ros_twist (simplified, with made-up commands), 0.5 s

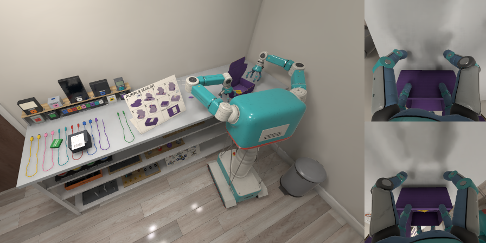R 547 -279 73, -13 30 -95, -91 34 23, 93, tips 0 -53 123, 54 0 123, 0 53 123, -53 0 123. L 408 38 43, 13 -30 -94, 38 89 -24, 94, tips 0 54 123, 53 0 123, 0 -54 123, -53 0 123. Base. Camera -615 736 973, 66 -19 -73, -28 -96 0

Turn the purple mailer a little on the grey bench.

right_twist: {linear: {x: -0.011, y: 0.027, z: -0.054}, angular: {x: 0.01, y: 0.01, z: 0.01}}
right_gripper: {position: 0.094}
right_thumb: {thumb_x: 0.000, thumb_y: 0.000, thumb_z: 0.000}
right_index: {index_x: 0.000, index_y: 0.000, index_z: 0.000}
right_middle: {middle_x: 0.000, middle_y: 0.000, middle_z: 0.000}
right_ring: {ring_x: 0.000, ring_y: 0.000, ring_z: 0.000}
left_twist: {linear: {x: 0.004, y: -0.007, z: -0.001}, angular: {x: 0.00, y: 0.00, z: 0.00}}
left_gripper: {position: 0.094}
left_thumb: {thumb_x: 0.000, thumb_y: 0.000, thumb_z: 0.000}
left_index: {index_x: 0.000, index_y: 0.000, index_z: 0.000}
left_middle: {middle_x: 0.000, middle_y: 0.000, middle_z: 0.000}
left_ring: {ring_x: 0.000, ring_y: 0.000, ring_z: 0.000}
cmd_vel: {linear: {x: 0.000, y: 0.000}, angular: {z: 0.000}}
